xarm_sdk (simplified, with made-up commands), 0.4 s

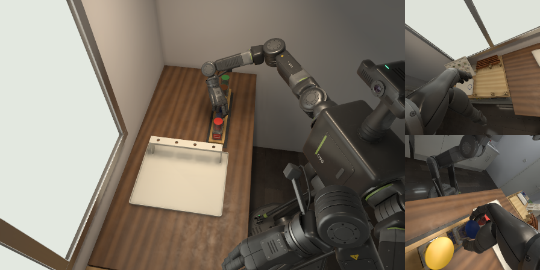R 267 -539 144, 0 0 -100, -17 99 0, 53, tips 15 13 124, 23 80 125, 6 81 125, -10 40 66, -21 39 59. L 479 234 560, 0 0 -100, -100 0 0, 96, tips 15 12 123, 21 -106 124, 4 -106 125, -13 -107 122, -28 -104 102. Base. Camera 618 339 1154, -17 -59 -79, -96 28 0
right.set_servo_cartesian([266.6, -538.7, 143.6, 179.9, 0.2, -170.5])
right.set_gripper_position(471)
right.move_thumb(15.1, 12.6, 124.4)
right.move_index(23.5, 80.4, 125.4)
right.move_middle(6.3, 81.2, 125.2)
right.move_ring(-9.8, 39.9, 65.6)
right.move_little(-21.5, 38.5, 59.2)
left.set_servo_cartesian([478.6, 234.2, 560.2, 179.8, 0.3, -90.0])
left.set_gripper_position(850)
left.move_thumb(15.0, 12.0, 123.1)
left.move_index(21.1, -105.7, 124.2)
left.move_middle(4.0, -106.2, 125.3)
left.move_ring(-12.5, -106.9, 121.5)
left.move_little(-28.1, -104.4, 102.2)
base.move(0.0, 0.0, 0.0)

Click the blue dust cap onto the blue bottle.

right.set_servo_cartesian([266.3, -539.1, 163.7, 179.9, 0.2, -170.5])
right.move_thumb(15.3, 12.0, 124.4)
right.move_index(23.5, 80.6, 125.4)
right.move_middle(6.3, 80.5, 125.2)
right.move_ring(-9.8, 40.0, 65.8)
right.move_little(-21.0, 38.7, 58.7)
left.set_servo_cartesian([478.6, 234.1, 560.2, 179.8, 0.3, -90.0])
base.move(-0.2, 0.0, 0.0)
